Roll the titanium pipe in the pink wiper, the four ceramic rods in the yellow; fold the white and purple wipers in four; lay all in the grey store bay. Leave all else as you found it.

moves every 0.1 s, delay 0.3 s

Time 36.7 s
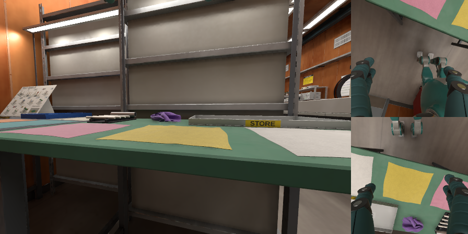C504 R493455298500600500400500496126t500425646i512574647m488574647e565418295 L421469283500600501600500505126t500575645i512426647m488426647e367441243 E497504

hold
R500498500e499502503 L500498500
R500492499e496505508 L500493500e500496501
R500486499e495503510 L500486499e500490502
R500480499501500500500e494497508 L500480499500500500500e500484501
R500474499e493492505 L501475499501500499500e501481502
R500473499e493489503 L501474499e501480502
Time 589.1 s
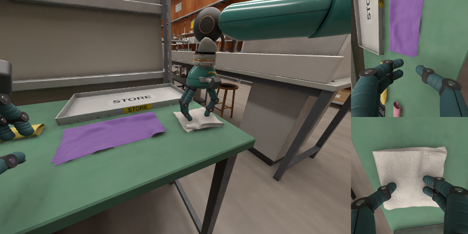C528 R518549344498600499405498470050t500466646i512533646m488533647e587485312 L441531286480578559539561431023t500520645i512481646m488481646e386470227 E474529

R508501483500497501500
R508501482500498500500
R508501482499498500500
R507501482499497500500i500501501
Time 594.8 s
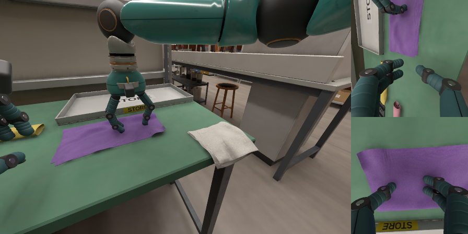C528 R469549330497600499410497457050t500466645i512533647m488533646e543490313 L441531286480578559539561431023t500520645i512481646m488481646e385470227 E474529

R519501510i500500499
R521502511t500498500
R522502511
R522502511500500499500
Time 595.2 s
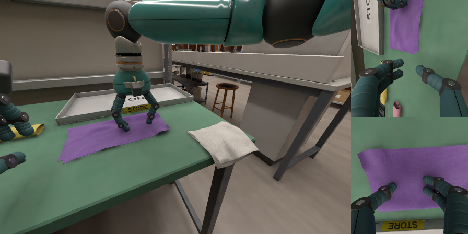C528 R473549332497600499410497457049t500467645i512533647m488533646e546490314 L441531286480578559539561431023t500520645i512481646m488481646e386470227 E474529

R522502511
R522502511t500497501
R522502511t500497501
R523502511
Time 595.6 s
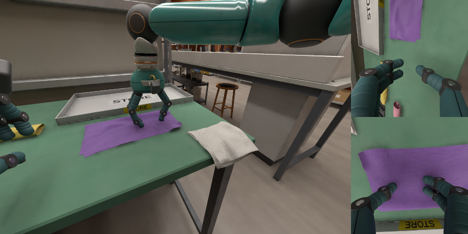C528 R482549336498600499410498457049t500467645i512533646m488533646e554490315 L441531286480578559539561431023t500520645i512481646m488481646e385470227 E474529

R523502511t500497501
R522502511
R522502511
R522502511t500496500
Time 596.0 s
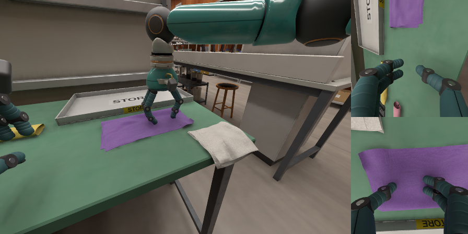C528 R491549341498600500410498457049t500467645i512533646m488533646e562489316 L441531286480578559539561431023t500520645i512481646m488481646e385470227 E474529

R522502511
R522502512
R522502512t500497501
R523502511500500499500
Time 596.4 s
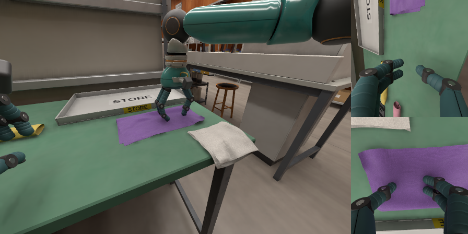C528 R501549346498600499410498457050t500466645i512533646m488533646e569489315 L441531286480578559539561431023t500520645i512481646m488481646e385470227 E474529

R523502511
R522502511i500500501
R522502511
R520502510
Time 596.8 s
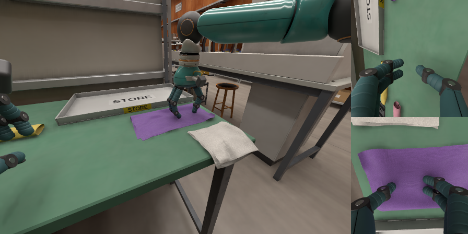C528 R510549351499600500410499456051t500465646i512533646m488533646e576488315 L441531286480578559539561431023t500520645i512481646m488481646e386470227 E474529

R515502507t500498500
R509502504
R505502502t500499500
R502502501
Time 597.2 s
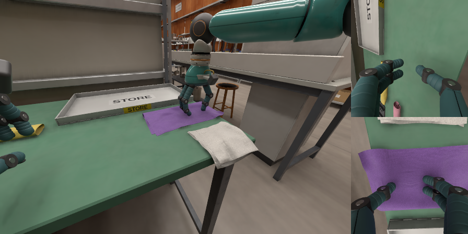C528 R518549355499600499410498457051t500465646i512533647m488533646e581487314 L441531286480578559539561431023t500520645i512481646m488481646e385470227 E474529

hold
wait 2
R501491501500500501500t500505500i500495500m500495500
R503483502500501503500
R506480503499501508500t500505500
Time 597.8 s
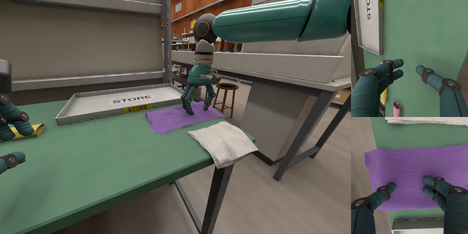C528 R520549356498600499410498457051t500465646i512533647m488533646e583487314 L441531286480578559539561431023t500520645i512481646m488481646e386470227 E474529

R510484503497501512500t500508498i500494499m500494499 L500500500
R514488505497501515500t500501500i500499500m500499500
R517491507497501516500
R520493508497501515500t500498501
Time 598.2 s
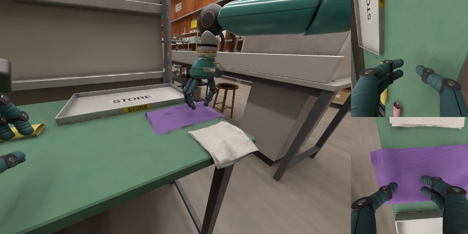C528 R521543356493600499410493457042t500469646i512529647m488529646e586485313 L441531286480578559539561431023t500520645i512481646m488481646e386470227 E474529

R521495508497501515500
R521497507497501516500
R521499507497501515500
R520501507497502515500
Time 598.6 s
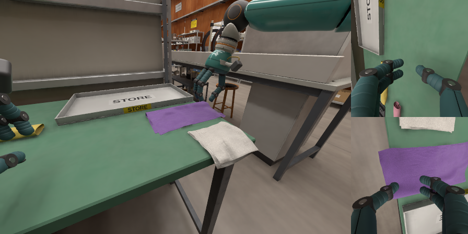C528 R528539359470595494413471460039t500471646i512527647m488527646e598485308 L441531286480578559539561431023t500520645i512481646m488481646e385470227 E474529

R518503507496502515500
R519505507496502515500
R519508507496503515500
R518511506496503515500
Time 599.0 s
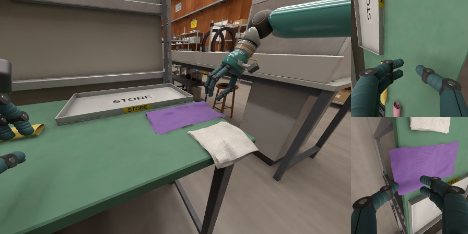C528 R536537362449585491422450463040t500471646i512527647m488528646e606487303 L441531286480578559539561431023t500520645i512481646m488481646e385470227 E474529

R516513506496502515500
R512514504496502514500
R509516502495503514500
R505519501494502514500
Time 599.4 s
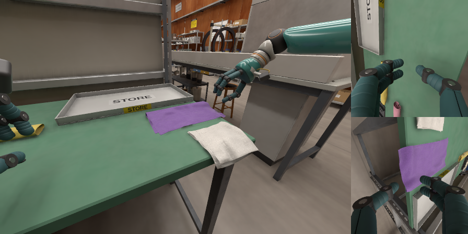C528 R545541365428569489436429470040t500471646i512527647m488528646e607496300 L441531286480578559539561431023t500520645i512481646m488481646e385470227 E474529

R502522499494500514500
R499519499495500511500
R499515498496500507500
R499508499
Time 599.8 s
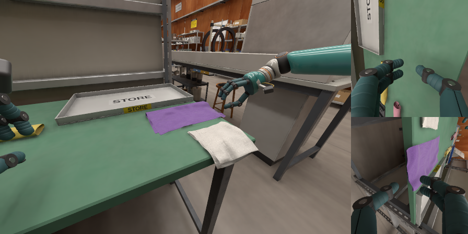C528 R548547366416553487451416477040t500471646i512527647m488528646e602502301 L441531286480578559539561431023t500520645i512481646m488481646e385470227 E474529

hold
hold
hold
R496501499
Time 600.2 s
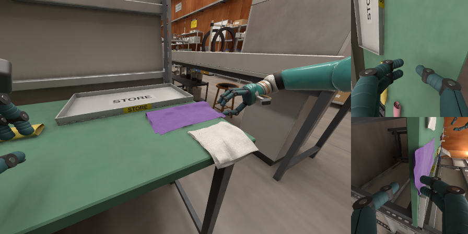C528 R547553366410541484462409482040t500471646i512527647m488528646e592505304 L441531286480578559539561431023t500520645i512481646m488481646e386470227 E474529

R491500498
R487500496
R484499495
R482500495e510503493
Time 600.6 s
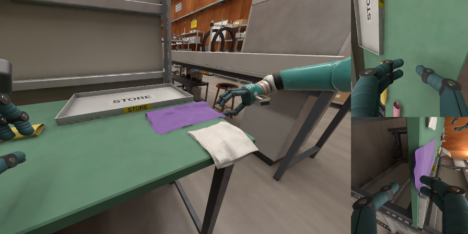C528 R546553365411542484461410482040t500471646i512527647m488528646e593506303 L441531286480578559539561431023t500520645i512481646m488481646e386470227 E474529

R483499496
R487500497
R491500498
R495500498
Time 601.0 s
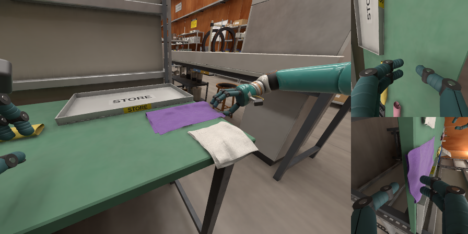C528 R539553363411542484461410482040t500471646i512527647m488528646e596508301 L441531286480579558539561431023t500520645i512481646m488481646e385470227 E474529

hold
hold
Rt500505500i500496500m500496500
Ri500495500
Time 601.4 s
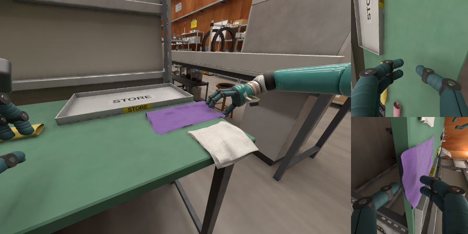C528 R536552362411542484461410482040t500471646i512527647m488528646e597509300 L441531286480578559539561431023t500520645i512481646m488481646e385470227 E474529

Rt500505500i500495500m500496500
Rt500505500i500495500m500496500
Rt500505500i500495500m500496500
Rt500505500i500495500m500496500
Rt500505500i500495500m500496500
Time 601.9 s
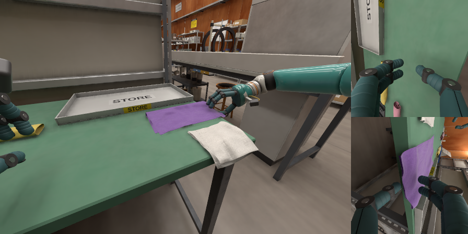C528 R536552362411542484461410482031t500476646i512523647m488524646e597509300 L441531286480578559539561431023t500520645i512481646m488481646e385470227 E474529

Rt500505500i500495500m500496500
Rt500505500i500495500m500496500
Rt500505500i500495500m500496500
Rt500505500i500495500m500496500
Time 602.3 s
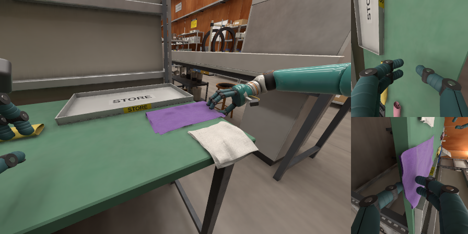C528 R536552362411542484461410482020t500481646i512518647m488520646e597509300 L441531286480578559539561431023t500520645i512481646m488481646e385470227 E474529

Rt500505500i500495500m500496500
Rt500505500i500494500m500496500
R500500500t500505500i500494499m500496500
Rt500505500i500493499m500496500
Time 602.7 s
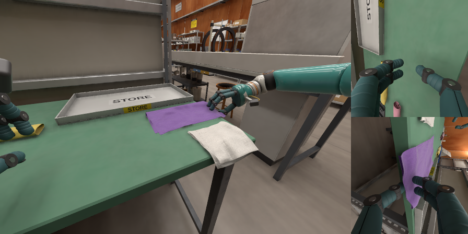C528 R536552362411542484461410482008t500488646i512512647m488515646e597509300 L441531286480578559539561431023t500520645i512481646m488481646e385470227 E474529

Rt500506500i500497499m500496500
Rt500506499m500495500
Rt500506499m500495500
Rm500494500
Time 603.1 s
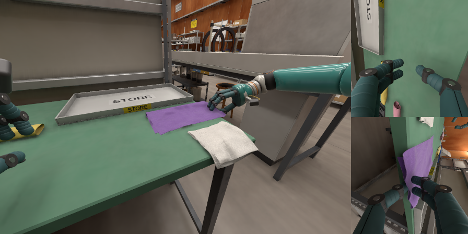C528 R536552362411542484461410482002t500492646i512511648m488511646e597509300 L441531286480578559539561431023t500520645i512481646m488481646e385470227 E474529

Rt500503498m500493499
Rt500507497i500493498m500495498
Rt500511495i500490496m500492496
Rt500515493i500488495m500490495
R500501500
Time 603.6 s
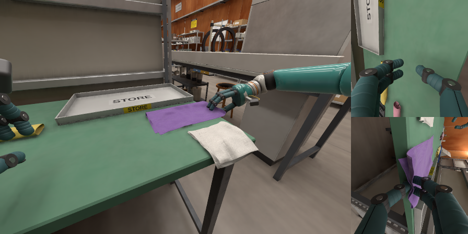C528 R536552362411542484461410482000t500494647i512512648m488509648e597509300 L441531286480578559539561431023t500520645i512481646m488481646e385470227 E474529

hold
R501501500t500513494
R501500500
hold
R500500500
hold
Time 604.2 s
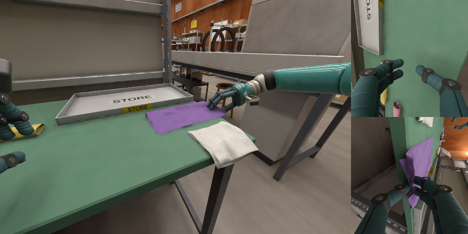C528 R536552362410541484461410482000t500496646i512511648m488510648e598508300 L441531286480578559539561431023t500520645i512481646m488481646e385470227 E474529

R500500500
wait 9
R499496500502500498500
R498492500503500495500
R496487499504500492500t500510495i500491497m500491496
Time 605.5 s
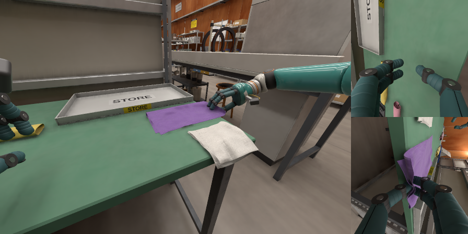C528 R536551362411542484461410482000t500496646i512510647m488510648e598508300 L441531286480578559539561431023t500520645i512481646m488481646e385470227 E474529

R494484497505500490500t500507497i500493498m500493498
R492483496505500489500
R490484495505500489500t500508496m500493497
R488484495505500489500
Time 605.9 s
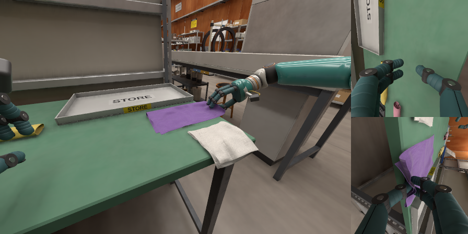C528 R535548362414548485455413479000t500497646i512510647m488509647e602506299 L441531286480578559539561431023t500520645i512481646m488481646e385470227 E474529

R487484495505500489500i500493497
R487485494505500489500m500492497e505478504
R487485494506500490500t500509496
R487486494505500490500
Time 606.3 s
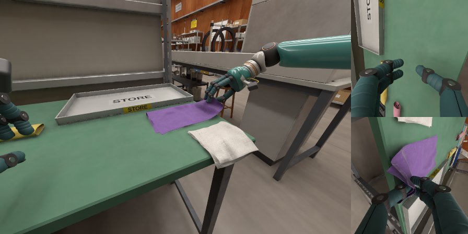C528 R531542360423563490441424472000t500496646i512509647m488509647e608498298 L441531286480578559539561431023t500520645i512481646m488481646e385470227 E474529

R487487494505500489500i500492497
R487487494505500489500
R487488494505500489500
R486489494505500489500
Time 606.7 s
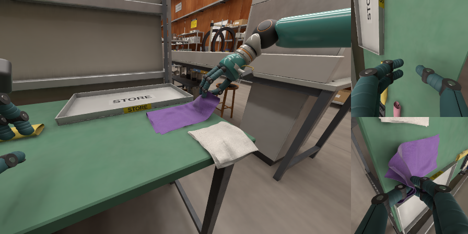C528 R525535357436577496428439466000t500496646i512509647m488509647e609488301 L441531286480578559539561431023t500520645i512481646m488481646e385470227 E474529

R486490493505499489500t500510495m500491497
R485491493505499489500
R485492493505500489500
R485493493505500489500m500491496
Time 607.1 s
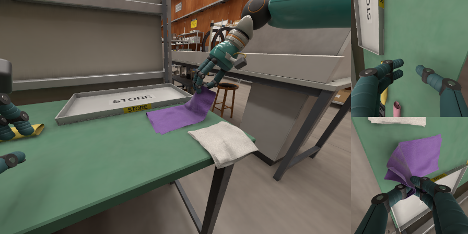C528 R520530355448586502420453463000t500496646i512509647m488509647e606484304 L441531286480578559539561431023t500520645i512481646m488481646e385470227 E474529

R486493493505500490500i500491496
R488495495504500492500t500511494
R492497497503500494500
R496498498
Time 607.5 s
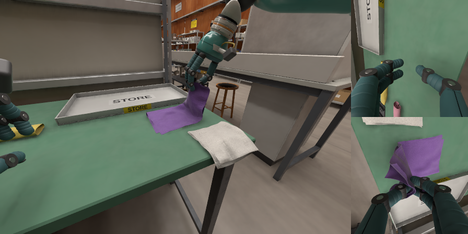C528 R514527352463593509414470459000t500496646i512509647m488509648e599480308 L441531286480578559539561431023t500520645i512481646m488481646e385470227 E474529

hold
Rt500512494m500490496
Ri500491496
hold
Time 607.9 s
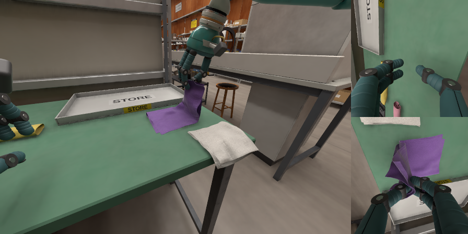C528 R510525351472595513412480458000t500496646i512509647m488509647e594479311 L441531286480578559539561431023t500520645i512481646m488481646e386470227 E474529

hold
R497501499501500498500
R493501497502500495500
R488501494503500493500
R486502493504500492500
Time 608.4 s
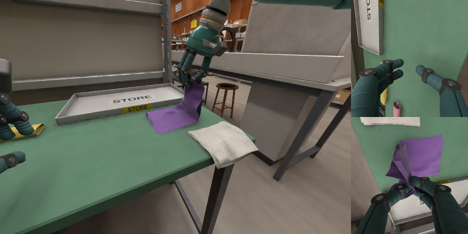C528 R510525350472595513412479458000t500496646i512509647m488508647e594479311 L441531286480578559539561431023t500520645i512481646m488481646e385470227 E474529

R485504493504500491500
R486505493504500491500
R486505493505500491500
R485506493505500491500
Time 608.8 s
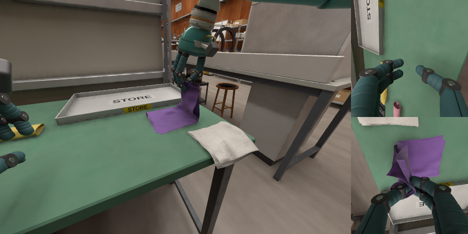C528 R506526348481597517410490457000t500496646i512509647m488508647e588478313 L441531286480578559539561431023t500520645i512481646m488481646e385470227 E474529

R485508493504500491500
R485510493504500491500
R486511493504500491500
R487511493504500491500
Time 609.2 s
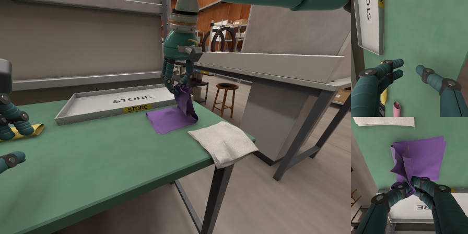C528 R500529346494597524410505457000t500496646i512509647m488508647e577478316 L441531286480578558539561431023t500520645i512481646m488481646e385470227 E474529

R486512494504500491500
R487514494504500491500e472502499
R488515494504500491500e473502498
R489515494505500492500
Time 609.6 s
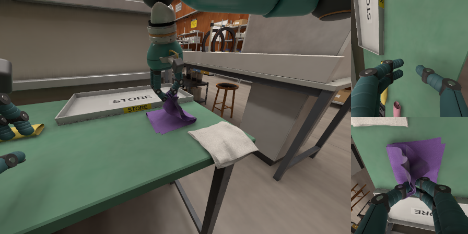C528 R495533343507595530412520458000t500496646i512509647m488508647e565480317 L441531286480578558539561431023t500520645i512481646m488481646e386470227 E474529

R491517495504500492500
R492516496504500491500
R494513497504500493500
R497509498503500496500
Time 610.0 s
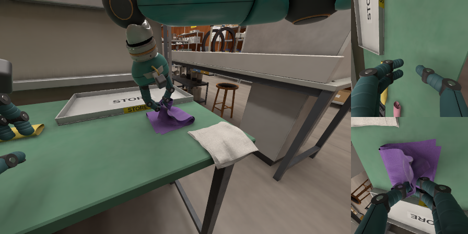C528 R489540340520591536415535460000t500496646i512509647m488508647e553482316 L441531286480578559539561431023t500520645i512481646m488481646e386470227 E474529

R499504500501500498500
hold
R500500500
hold
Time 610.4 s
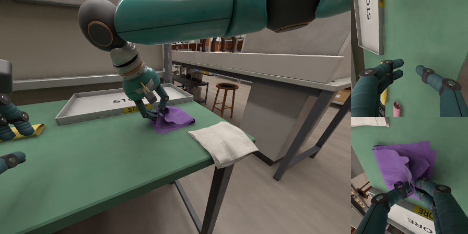C528 R487545339530586541419545462000t500496646i512509647m488508647e544485314 L441531286480578559539561431023t500520645i512481646m488481646e386470227 E474529

hold
R500500500501500498500
R499500499502500495500
R498500498503500493500e484493497
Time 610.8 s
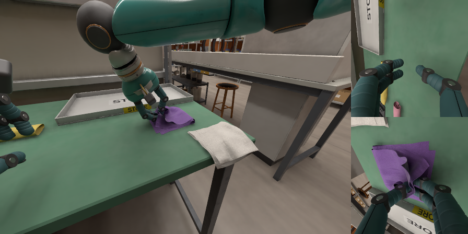C528 R487545339530586541420546462000t500496646i512509647m488508647e544485314 L441531286480578559539561431023t500520645i512481646m488481646e386470227 E474529

R497500498504500491500e480488496
R497499499505500491500e478487495
R497500498504500491500e478489493
R498499499504500491500e477489492
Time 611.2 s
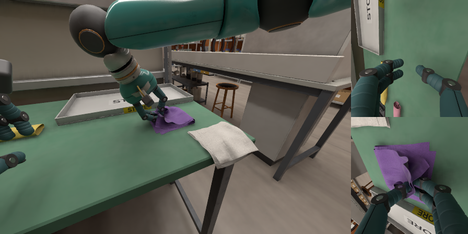C528 R487545339535583543423552463000t500496646i512509647m488508647e540483314 L441531286480578558539561431023t500520645i512481646m488481646e385470227 E474529

R498500499504500491500e478490491
R498501498503500493500
R499500499502499495500e488496495
hold
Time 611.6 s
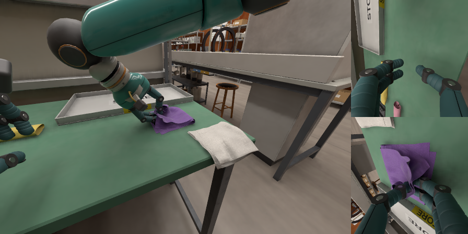C528 R486545339546574548431564467000t500496646i512509647m488508647e530478311 L441531286479578559539561431023t500520645i512481646m488481646e386470227 E474529

R500499500501500499500
hold
hold
Rm500491496
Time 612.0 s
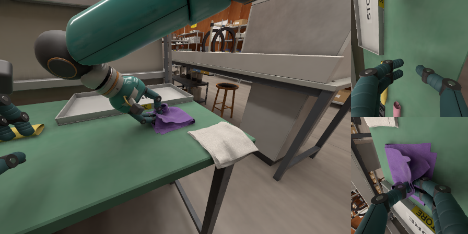C528 R486545339552569551437571469000t500496646i512509647m488508647e525476309 L441531286480578558539561431023t500520645i512481646m488481646e386470227 E474529

Rt500505496i500496497m500496497
Rt500492499i500505499m500505499e498495500
Rt500484500i500510500m500511500
Rt500482500i500512500m500512500
Rt500488500i500508500m500508500
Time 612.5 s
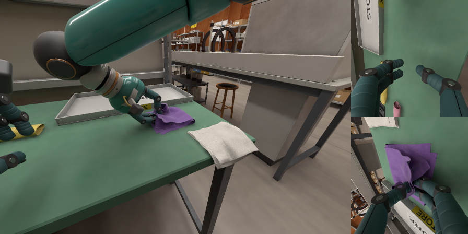C528 R486545338552568551437571470000t500496645i512509646m488509647e524476308 L441531286480578559539561431023t500520645i512481646m488481646e386470227 E474529

Rt500495500i500504500
Rm500501500
hold
hold
